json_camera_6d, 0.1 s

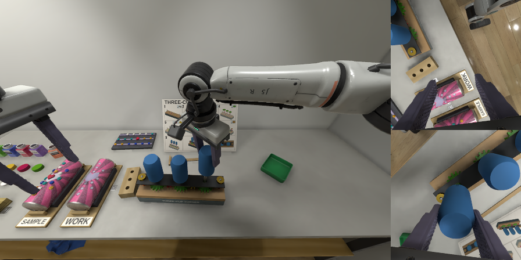R 43 89 434, 15 70 70, -67 -45 59, 56. L -312 89 284, 0 79 61, -30 59 -75, 69. Base. Head 10 38. Camera 573, 0 -79 -61
{"right": {"position": [0.043, 0.089, 0.434], "rotation": [-0.724, 0.562, -0.400, -0.673, -0.445, 0.591], "gripper": 0.056}, "left": {"position": [-0.312, 0.089, 0.284], "rotation": [0.955, 0.182, -0.235, -0.298, 0.587, -0.753], "gripper": 0.069}, "base": [0.000, 0.000, 0.000], "head": [0.167, 0.662]}

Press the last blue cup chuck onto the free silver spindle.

{"right": {"position": [0.042, 0.094, 0.438], "rotation": [-0.724, 0.561, -0.401, -0.673, -0.445, 0.591], "gripper": 0.046}, "left": {"position": [-0.312, 0.089, 0.284], "rotation": [0.955, 0.182, -0.235, -0.298, 0.587, -0.753], "gripper": 0.069}, "base": [0.000, 0.000, 0.000], "head": [0.164, 0.662]}
